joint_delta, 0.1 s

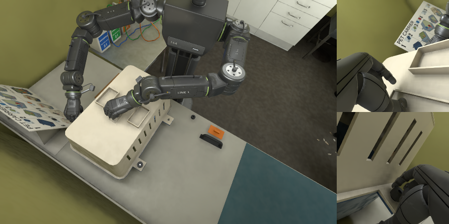R joints 47 65 -59 82 93 -21 -15, 614 -367 138, 33 19 -93, 89 27 37, 44, tips 13 0 105, 15 77 106, 5 37 62, -9 34 55, -18 33 50. L joints 94 3 -94 71 78 -35 21, 587 -189 298, 17 -26 -95, -54 79 -31, 16, tips 13 -20 104, 13 -61 105, 5 -36 62, -8 -34 55, -18 -32 50. Torso joints 761. Base. Camera 823 26 903, -46 -1 -89, -27 96 12

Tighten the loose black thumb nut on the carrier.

R481497539453594475386501t500500500i498502500m500500500r500500500l500500500 L491498493498488509507520t502521501i500501500m500500499r500500500l500500499 T499 B500500500
